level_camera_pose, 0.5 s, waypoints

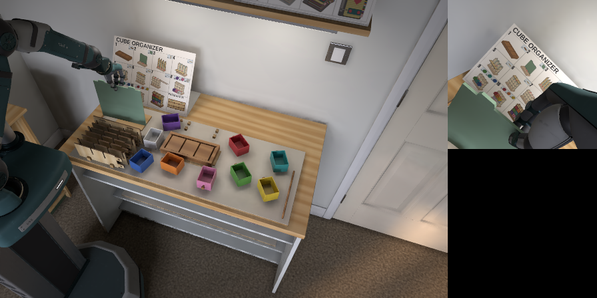R -412 856 1049, -1 100 -3, 33 3 94, 0, tips 15 37 123, 22 52 125, 5 53 125. Base. Camera 1108, 2 76 65, 100 -3 0
R397714512499600497533503594000t500500500i500500500m500500500 B500500500

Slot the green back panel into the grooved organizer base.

R393711515498600502534499594000t501512496i499492497m500494497
